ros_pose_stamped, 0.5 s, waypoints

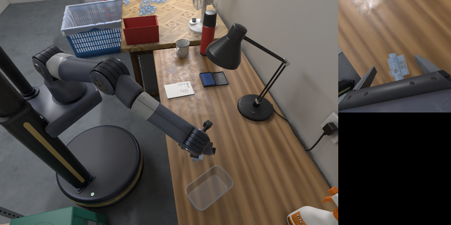R 201 -636 775, 38 14 -91, 35 -94 0, 110. Camera -181 -812 1520, 49 40 -77, 60 -80 -3
pose: {position: {x: 0.2009, y: -0.6357, z: 0.7748}, orientation: {x: -0.962, y: -0.176, z: -0.207, w: 0.036}}
gripper: {position: 0.1099}

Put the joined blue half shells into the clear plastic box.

pose: {position: {x: 0.1964, y: -0.6316, z: 0.8227}, orientation: {x: -0.921, y: -0.380, z: -0.086, w: 0.032}}
